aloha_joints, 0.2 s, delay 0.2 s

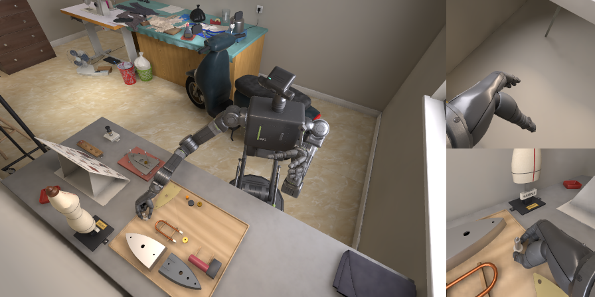R joints 18 47 4 87 22 -58 83, 557 -562 27, 58 20 -79, 33 -94 0, 8, tips 15 30 124, 16 63 125, 7 43 66, -10 40 59, -21 40 54. L joints 50 -12 -19 132 -2 -63 77, 462 1 508, 53 -83 16, -69 -54 -49, 96, tips 15 12 123, 21 -106 124, 4 -106 125, -13 -107 122, -28 -104 102. Torso joints 247. Base. Camera 967 -115 1088, -66 -11 -74, -20 98 3
[0.876, -0.210, -0.328, 2.295, -0.036, -1.101, 1.345, 1.00, 0.015, 0.012, 0.123, 0.021, -0.106, 0.124, 0.004, -0.106, 0.125, -0.013, -0.107, 0.122, -0.028, -0.104, 0.102, 0.310, 0.828, 0.068, 1.521, 0.382, -1.019, 1.453, 0.08, 0.015, 0.030, 0.124, 0.016, 0.063, 0.125, 0.007, 0.043, 0.066, -0.010, 0.040, 0.059, -0.021, 0.040, 0.054, 0.247, 0.000, 0.000, 0.000]

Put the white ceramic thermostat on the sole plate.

[0.876, -0.210, -0.329, 2.296, -0.037, -1.102, 1.345, 1.00, 0.015, 0.012, 0.123, 0.021, -0.106, 0.124, 0.004, -0.106, 0.125, -0.013, -0.107, 0.122, -0.028, -0.104, 0.102, 0.230, 0.888, 0.154, 1.603, 0.453, -1.062, 1.443, 0.00, 0.017, 0.048, 0.117, 0.018, 0.045, 0.119, 0.007, 0.044, 0.063, -0.010, 0.041, 0.057, -0.021, 0.041, 0.052, 0.247, 0.000, 0.000, 0.000]
